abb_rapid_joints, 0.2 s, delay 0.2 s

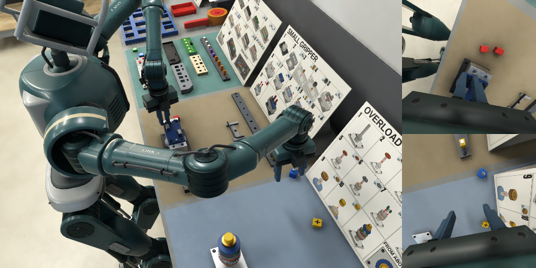R joints 97 40 -106 71 -81 81 -60, 567 -282 108, 0 -1 -100, 100 0 0, 63. L joints 120 23 -127 137 -87 54 -152, 268 93 88, 0 0 -100, 97 23 0, 13. Torso joints 410. Base. Camera 200 -889 938, 14 71 -69, 96 -26 -7
T_ROB_R: MoveAbsJ [97.0,39.5,-106.2,70.9,-81.3,80.9,-60.1], vmax, fine, tool0;
T_ROB_R: g_MoveTo 62.7;
T_ROB_L: MoveAbsJ [120.1,22.9,-126.9,137.2,-86.7,54.0,-152.5], vmax, fine, tool0;
T_ROB_L: g_MoveTo 12.8;
Set_torso [410.3];
Set_base [0.0,0.0,0.0];

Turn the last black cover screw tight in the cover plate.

T_ROB_R: MoveAbsJ [96.9,39.4,-106.2,70.7,-81.3,80.8,-60.1], vmax, fine, tool0;
T_ROB_L: MoveAbsJ [120.3,22.3,-127.6,137.3,-87.2,53.2,-133.4], vmax, fine, tool0;
T_ROB_L: g_MoveTo 23.4;
Set_torso [411.4];
Set_base [0.0,0.1,0.0];
